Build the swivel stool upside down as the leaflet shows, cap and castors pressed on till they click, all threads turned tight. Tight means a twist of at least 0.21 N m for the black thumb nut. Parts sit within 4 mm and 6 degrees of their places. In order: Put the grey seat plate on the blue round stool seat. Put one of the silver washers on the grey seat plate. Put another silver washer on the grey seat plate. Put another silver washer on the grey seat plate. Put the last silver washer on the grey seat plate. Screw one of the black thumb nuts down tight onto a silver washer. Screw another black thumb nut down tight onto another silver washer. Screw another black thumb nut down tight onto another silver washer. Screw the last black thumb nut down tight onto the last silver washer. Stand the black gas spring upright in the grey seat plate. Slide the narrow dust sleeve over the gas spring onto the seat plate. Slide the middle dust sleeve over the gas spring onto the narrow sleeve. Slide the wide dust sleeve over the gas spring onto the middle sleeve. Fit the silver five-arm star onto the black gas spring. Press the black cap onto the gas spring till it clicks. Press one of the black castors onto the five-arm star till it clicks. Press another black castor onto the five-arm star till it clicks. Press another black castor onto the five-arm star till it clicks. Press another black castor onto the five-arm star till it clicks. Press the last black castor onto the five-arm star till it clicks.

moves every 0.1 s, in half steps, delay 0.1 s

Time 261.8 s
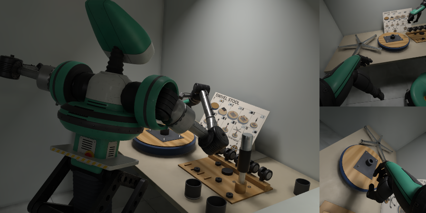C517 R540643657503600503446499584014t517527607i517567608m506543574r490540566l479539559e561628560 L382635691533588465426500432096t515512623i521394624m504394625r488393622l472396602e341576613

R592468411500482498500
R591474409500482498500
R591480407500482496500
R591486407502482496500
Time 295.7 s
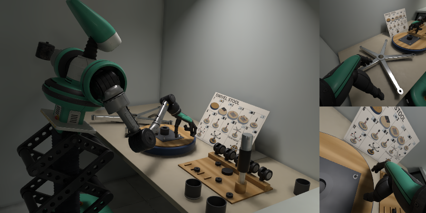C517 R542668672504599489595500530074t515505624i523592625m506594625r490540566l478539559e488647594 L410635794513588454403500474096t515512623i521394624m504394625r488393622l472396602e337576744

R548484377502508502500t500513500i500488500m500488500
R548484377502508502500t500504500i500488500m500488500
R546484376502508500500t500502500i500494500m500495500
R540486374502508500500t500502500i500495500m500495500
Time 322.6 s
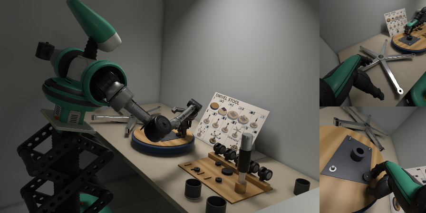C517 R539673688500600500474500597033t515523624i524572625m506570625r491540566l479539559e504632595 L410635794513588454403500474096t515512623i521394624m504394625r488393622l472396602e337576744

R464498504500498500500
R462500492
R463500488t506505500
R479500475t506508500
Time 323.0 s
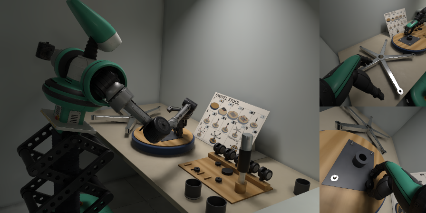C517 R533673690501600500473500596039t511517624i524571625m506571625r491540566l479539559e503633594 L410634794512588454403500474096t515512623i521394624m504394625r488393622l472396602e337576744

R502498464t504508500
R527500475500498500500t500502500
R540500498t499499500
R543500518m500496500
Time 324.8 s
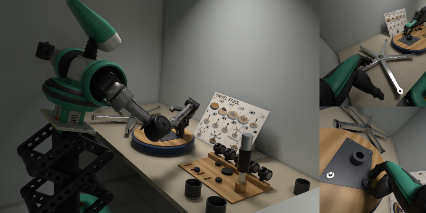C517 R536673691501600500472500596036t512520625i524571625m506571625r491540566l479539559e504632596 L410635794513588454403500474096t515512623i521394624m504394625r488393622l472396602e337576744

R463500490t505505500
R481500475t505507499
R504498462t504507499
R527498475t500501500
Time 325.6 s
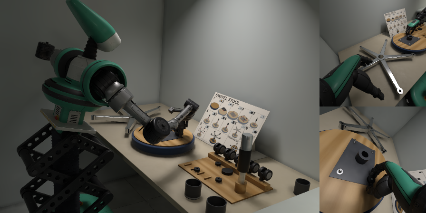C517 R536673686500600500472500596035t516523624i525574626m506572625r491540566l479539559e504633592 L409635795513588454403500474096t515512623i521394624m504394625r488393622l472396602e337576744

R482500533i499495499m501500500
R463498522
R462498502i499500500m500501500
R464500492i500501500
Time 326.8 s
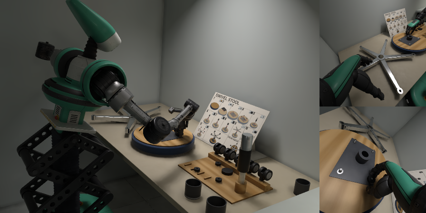C517 R536673686500600500472500596036t516523624i525575625m506572625r491540566l479539559e504632592 L409635795513588454403500474096t515512623i521394624m504394625r488393622l472396602e337576744

R482500533i499495500
R463500522i500499500
R462500502
R462500492
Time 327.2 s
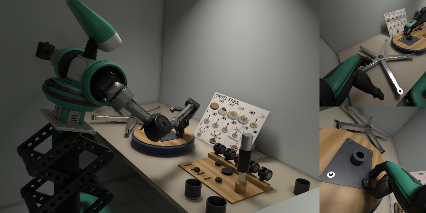C517 R536673691500600500472500596034t513521624i524570625m506570625r491540566l479539559e504632596 L410635794513588454403500474096t515512623i521394624m504394625r488393622l472396602e337576744

R463500488t506504500
R481500475t506507500
R504500464t504507500
R527500475t500502500
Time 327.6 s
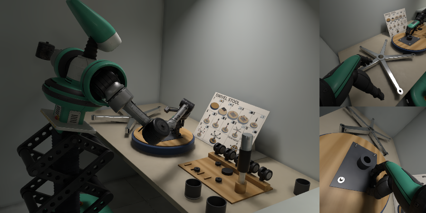C517 R530673688501600500472500596034t515522624i524571625m506570625r491540566l479539559e502634591 L409635794513588454403500474096t515512623i521394624m504394625r488393622l472396602e337576744

R540500496t499499500
R551500509
R547500514m500494499
R519498521m500498499
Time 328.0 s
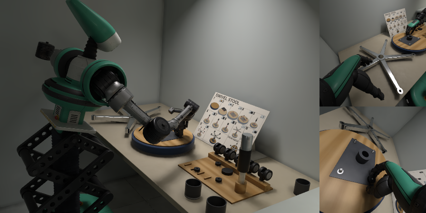C517 R536673686500600500471500596035t516523624i525574626m506572626r491540566l479539559e504632592 L409635795513588454403500474096t515512623i521394624m504394625r488393622l472396602e337576744

R485500527i499495500
R465498518m500501500
R462500502
R464500492i500501500
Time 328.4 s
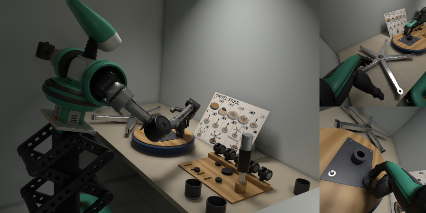C517 R536673690500600500472500596033t514522624i524570626m506570625r491540566l479539559e504632595 L410635794513588454403500474096t515512623i521394624m504394625r488393622l472396602e337576744

R465500490i500501500
R481498481t504504500
R503500472
R525500483t500501500
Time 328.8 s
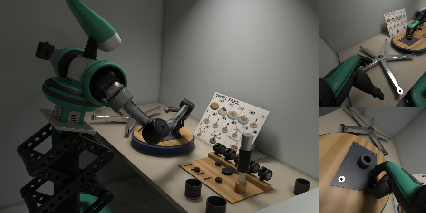C517 R530673687501600500472500596034t515522625i524571626m506571625r491540566l479539559e502634590 L409635794513588454403500474096t515512623i521394624m504394625r488393622l472396602e337576744

R538500502t499500500
R543498516
R541498520m499496500
R525498515m500499500
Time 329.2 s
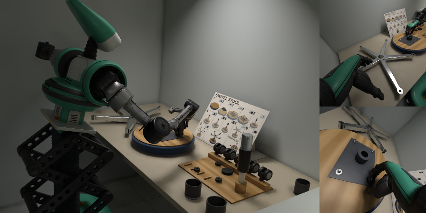C517 R536673687500600500472500596034t515523625i524572626m507572625r491540566l479539559e504632593 L409635794513588454403500474096t515512623i521394624m504394625r488393622l472396602e337576744

hold
hold
hold
hold
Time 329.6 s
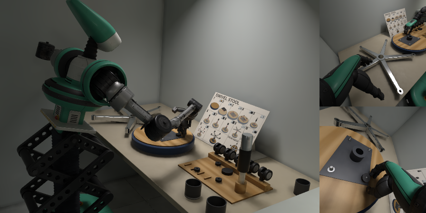C517 R540673689500600500472500596033t515523625i524571626m506570625r491540566l479539559e505631596 L410635794513588454403500474096t515512623i521394624m504394625r488393622l472396602e337576744

hold
hold
R488500507
R477500513
R468500508
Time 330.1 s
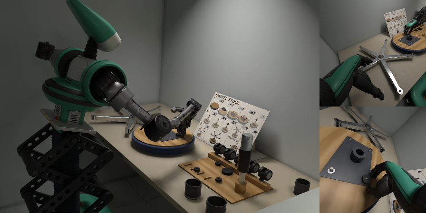C517 R539673689500600500472500596033t515523625i524571626m507571625r491540566l479539559e504632596 L410634794513588454403500474096t515512623i521394624m504394625r488393622l472396602e337576744

R466500498
R464500492
R465500490t504503500
R481498481t505505500
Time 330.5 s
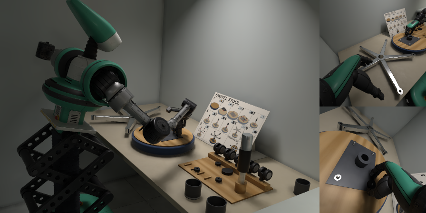C517 R531673689501600500472500596037t512519625i524571626m507571625r491540566l479539559e503633593 L410634794513588454403500474096t515512623i521394624m504394625r488393622l472396602e337576744

R503498472
R523498483t500501500
R538500500t499499500
R547500512
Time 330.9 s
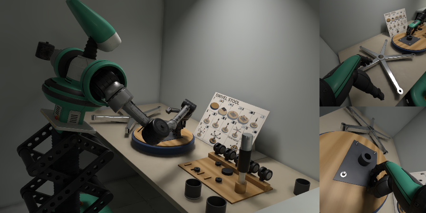C517 R533673685500600500472500596034t516524625i524571626m507573626r491540566l479539559e502634589 L409634794513588454403500474096t515512623i521394624m504394625r488393622l472396602e337576744

R545500514
R515500519i499497499
R483500523
R465498514
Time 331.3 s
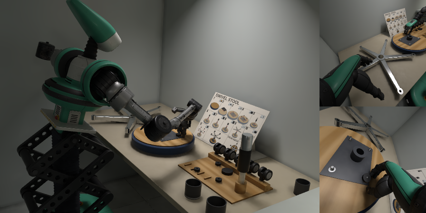C517 R538673689500600500472500596033t515523625i524571625m507571625r491540566l479539559e504632596 L410635794513588454403500474096t515512623i521394624m504394625r488393622l472396602e337576744

R464498500
R464500492
R465500488t504503499i500501500e495504472
R479498479t504505499
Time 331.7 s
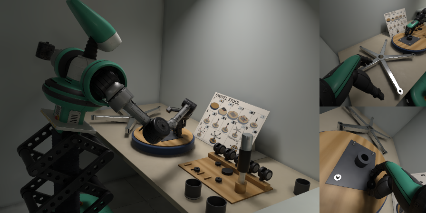C517 R532673689500600500472500596037t513519625i523570625m507571625r491540566l479539559e503634593 L410634794513588454403500474096t515512623i521394624m504394625r488393622l472396602e337576744

R501500472
R523500483
R538500502500500502500t499500500
R545498516
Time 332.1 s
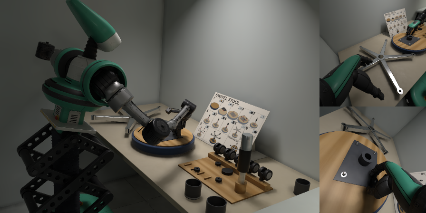C517 R533673685500600500472500596034t516523624i523571625m507573626r491540566l479539559e503633589 L409634794513588454403500474096t515512623i521394624m504394625r488393622l472396602e337576744

R541498520
R525498515i500498500
hold
hold
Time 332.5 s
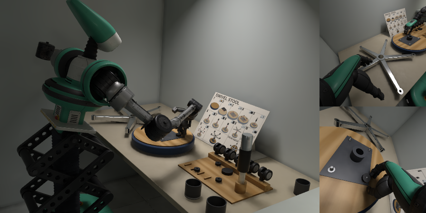C517 R540673689499600500472500596033t515523624i523571625m507571625r491540566l479539559e505631596 L410635794513588454403500474096t515512623i521394624m504394625r488393622l472396602e337576744

hold
R500500500
hold
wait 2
R488498509
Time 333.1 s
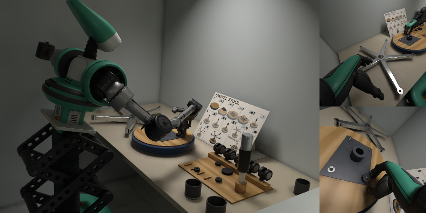C517 R539673689500600500472500596032t515523624i523570625m507571625r491540566l479539559e505631596 L410635794513588454403500474096t515512623i521394624m504394625r488393622l472396602e337576744

R479498515
R470498508
R468500496
R463500490t503501500
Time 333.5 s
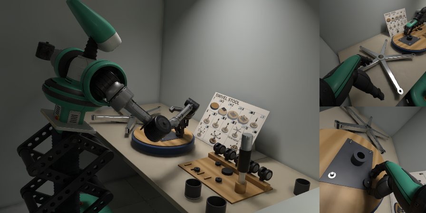C517 R535673690500600500472500596034t511522624i523570625m507571625r491540566l479539559e504632596 L410635795513588454403500474096t515512623i521394624m504394625r488393622l472396602e337576744

R463500488
R479500481t507504500
R501498474t503503500
R523500483500500500500t500501500
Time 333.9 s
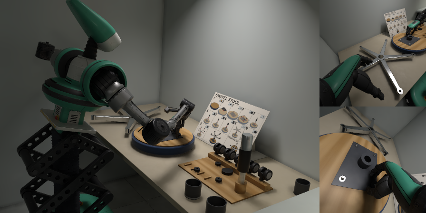C517 R530673687500600500472500596033t516523624i523570625m507571625r491540566l479539559e502634591 L409635794513588454403500474096t515512623i521394624m504394625r488393622l472396602e337576744

R538500500t499500500
R541498512
R533498514
R509500512
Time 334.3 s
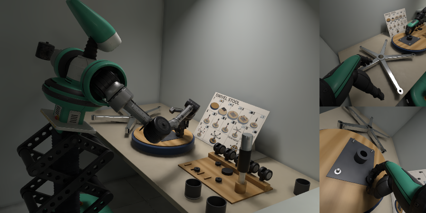C517 R537673687500600500472500596034t516523624i524572626m507571625r491540566l479539559e504632592 L409635795513588454403500474096t515512623i521394624m504394625r488393622l472396602e337576744

R486500505
R478500499
R482498497
R490500497
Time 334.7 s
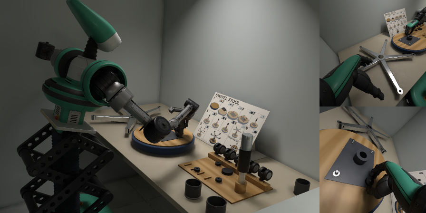C517 R535673688500600500472500596033t516523624i524571625m507571625r491540566l479539559e504632593 L410634794513588454403500474096t515512623i521394624m504394625r488393622l472396602e337576744

hold
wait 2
Rt499504500i500495500m500495500
hold
Rt500504500i500495500m500495500
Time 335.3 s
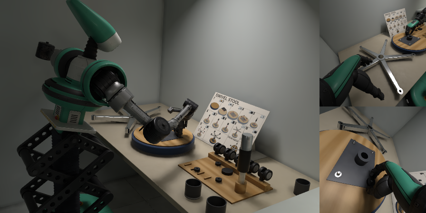C517 R534673688500600500472500596031t515524624i524569625m507569625r491540566l479539559e503633592 L410635794513588454403500474096t515512623i521394624m504394625r488393622l472396602e337576744

Rt500499500i500495500m500495500
Ri500495500m500495500
Rt500506499i500498499m500497499
Rt502520494i499493497m499493496r499500498l500501498
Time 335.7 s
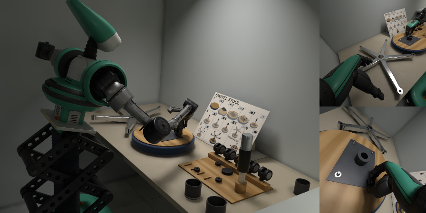C517 R534673688500600500472500596025t515524624i524564626m507564626r491540566l479539559e503633593 L410635794513588454403500474096t515512623i521394624m504394625r488393622l472396602e337576744

Rt503531489i498488495m499488494r500500497
Rt504532488i498485495m499486494r500500497l501500497
Rm499486494r500500497l501500498
Rr500500497l501500498
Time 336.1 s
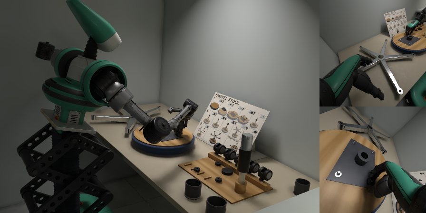C517 R534673688500600500472500596021t514528624i524564625m506563625r490540563l479540557e503633592 L410634794513588454403500474096t515512623i521394624m504394625r488393622l472396602e337576744

Ri497485495r500500497l500500498
Rr500500497l500500498
R500498500500512500500
R500498500500536500500r500501498l500501498
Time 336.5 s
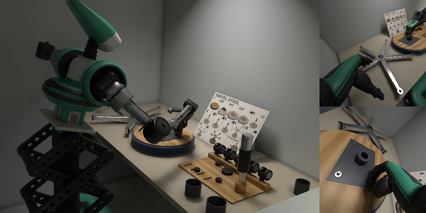C517 R534673688500600500472500596020t514528624i524564625m505563625r490540559l479540554e503633592 L410635794513588454403500474096t515512623i521394624m504394625r488393622l472396602e337576744

R500500500500552500500
R500500500500558500500
R498500500500560500500i497484494r499501499l500501499
R498500500500560500500
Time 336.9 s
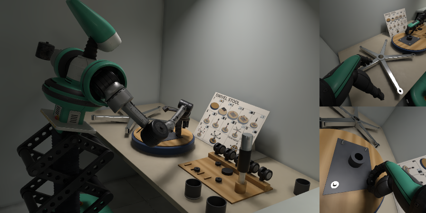C517 R534673688500600500504500600020t514528624i524564625m505563625r491541558l479541552e501635588 L409634794513588454403500474096t515512623i521394624m504394625r488393622l472396602e337576744

R500500500500558500500
R500500500498558500500t507531488r500501499
R500500500498560500500
R500502500500560500500
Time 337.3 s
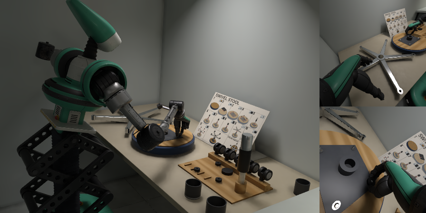C517 R534673688500600500545500589020t512528624i523563625m505563625r490542557l478541552e497639586 L409634794513588454403500474096t515512623i521394624m504394625r488393622l472396602e337576744

R500502500500560502500
R500502498500560502500t510531488m500485493r500501499
R502502498498560500500
R502502498498560500500t513530488
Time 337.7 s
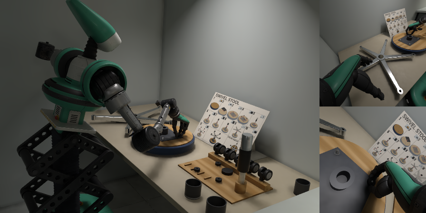C517 R534673688500600501578500562020t509529623i524562625m505564625r490542556l478541551e492644591 L409635794513588454403500474096t515512623i521394624m504394625r488393622l472396602e337576744

R500502498498552500500
R500502498500536500500t515531488
R502502498500526500500
R502502498498522500500
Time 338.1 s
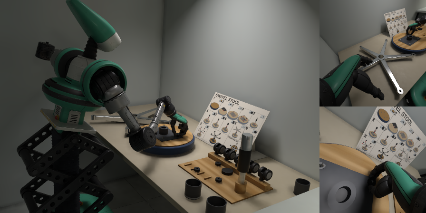C517 R534673688500600501595499532019t513529624i524561624m506565625r490543556l478541551e488647599 L409635795513588454403500474096t515512623i521394624m504394625r488393622l472396602e337576744

R502502498498520502500t509530488i498488496m499482492
R502500498498520502500
R500500498500522500500
R500500498500522500500
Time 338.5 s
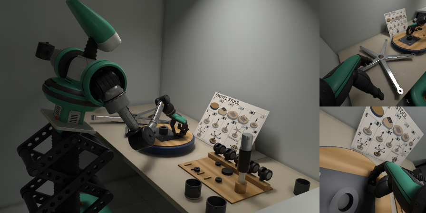C517 R534673689500600501598500518019t514529624i524560624m506566625r490543556l478541551e487647603 L409635795513588454403500474096t515512623i521394624m504394625r488393622l472396602e337576744

R500500498500522500500
R500500498500496500500
hold
Rt512531488i497490496
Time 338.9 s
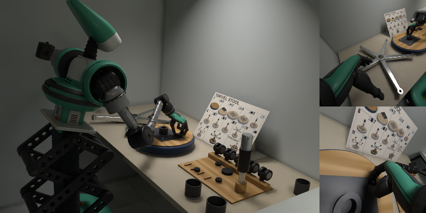C517 R534673689501600501600499509019t513529624i524559624m505566625r490543556l478541551e486648606 L410635795513588453403500474096t515512623i521394624m504394625r488393622l472396602e337576744

hold
hold
R500500500500500500500
hold
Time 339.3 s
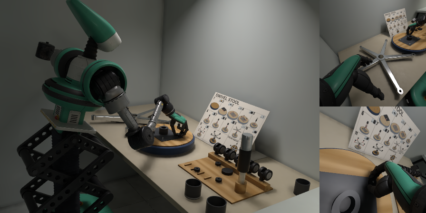C517 R534673689501600502599499513019t514529624i523560624m505566625r490543556l478541551e486648605 L410635794513588454403500474096t515512623i521394624m504394625r488393622l472396602e337576744

hold
hold
R500500500500500500500
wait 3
Rt509527489i499490496m500482492
Rt504513497i499496499m500492497
R500498498500504500500t500499500i500501500m500500501
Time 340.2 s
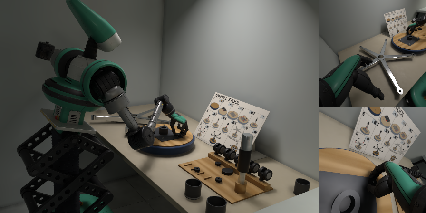C517 R534673689501600501599499514019t514529624i523560624m505566625r490543556l478541551e486648605 L410635794513588454403500474096t515512623i521394624m504394625r488393622l472396602e337576744

Rm500501500
Rt501499500i500502500m500501500
R500500498t501499500i500502500m500502499
Rt501497500i499504500m500503500
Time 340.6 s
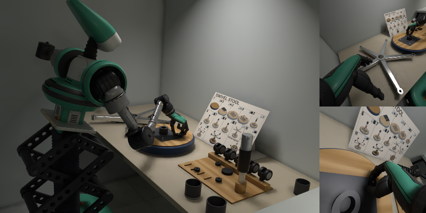C517 R534672689501600501599499512024t513526624i523562625m505568626r490543556l478541551e486648605 L410635794513588454403500474096t515512623i521394624m504394625r488393622l472396602e337576744

Rt501493500i500509500m500506499r500498504l500499502
Rt501495500i500510500m501504500r500499503l500498505
Ri501506501m501501500r500498506l500499504
Rr500499504
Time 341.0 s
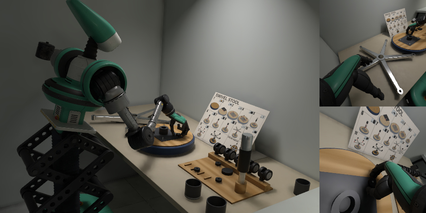C517 R534672689501600501599499512037t515521624i523572625m506574625r490541559l478540555e486648605 L410635794513588454403500474096t515512623i521394624m504394625r488393622l472396602e337576744

Ri500499500l501500502
R500498500i500499500r500500502
R500486498r500500502l500500502
R502472496t500501500r500500502l500500502
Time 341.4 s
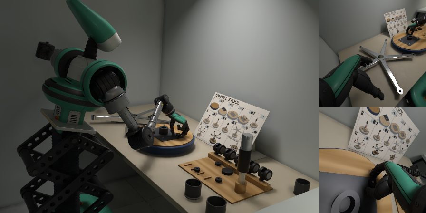C517 R534672689501600501599499512037t515521624i523572625m506573625r490540563l479540557e486648605 L410635794513588454403500474096t515512623i521394624m504394625r488393622l472396602e337576744

R509462478500494500500r500500502
R518462451500486500500r500500502
R530466420500476502500l501499501
R539470398500468500500
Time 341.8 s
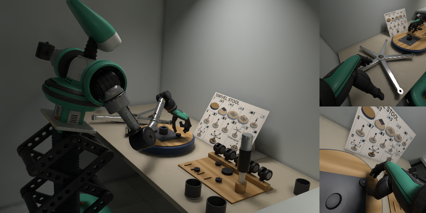C517 R536666684501600501599499516036t515521624i524572626m506573625r490540565l478540559e488647601 L409635795513588453403500474096t515512623i521394624m504394625r488393622l472396602e337576744

R544474386500466500500
R544480384500466500500e502462376
R544486384500468500500
R546490381500470500500
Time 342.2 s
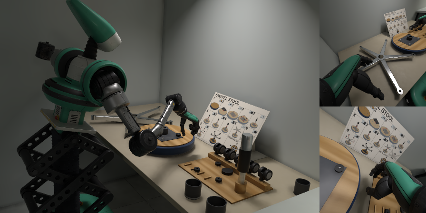C517 R546661658500600501591499542036t515521624i524572626m506573625r490540566l479539560e489642577 L410634794513588453403500474096t515512623i521394624m504394625r488393622l472396602e337576744

R546494381500472500500
R546496383500474500500
R546502383498472500500
R546508383498470500500
